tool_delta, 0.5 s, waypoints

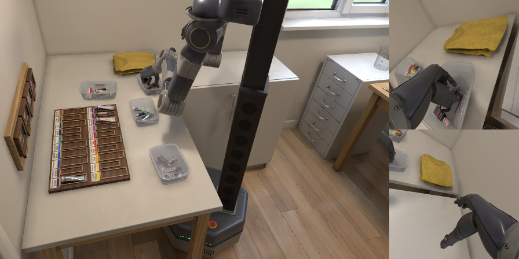R 51 651 1619, 0 100 0, -97 0 23, 96, tips 15 -12 123, 21 106 124, 4 106 125, -13 107 122, -28 104 102. L -148 787 1325, 8 98 19, 93 0 -36, 9, tips 15 -30 124, 15 -64 125, 6 -43 74, -10 -40 66, -22 -39 59. Base. Camera 804, 6 63 78, 100 -9 0

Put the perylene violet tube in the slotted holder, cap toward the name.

R500500500t500500500 L500500500500500500491t500493500i501509500m500500500r500500500l500500501 B500500500
